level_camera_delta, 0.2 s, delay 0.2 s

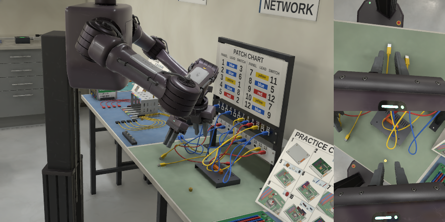R 154 540 1396, 16 93 34, 90 0 -43, 23. L 34 697 1640, -41 89 -20, -44 0 90, 23. Base. Camera 805, 1 31 95, 100 -4 0

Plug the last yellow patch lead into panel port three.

R500500500 L495530499500503499500 B500500500
